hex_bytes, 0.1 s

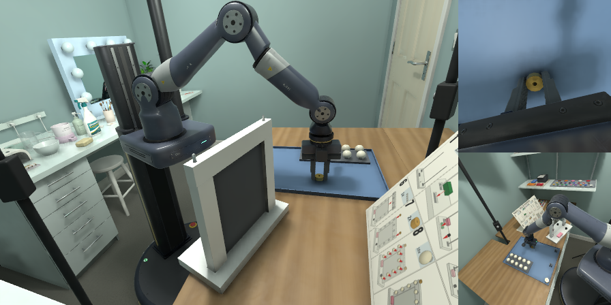R 245 433 665, 0 100 0, 97 0 -24, 26. Base. Camera 454, -5 43 90, 99 12 0

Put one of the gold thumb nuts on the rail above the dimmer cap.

7FC7CE739800800800FFF800800800
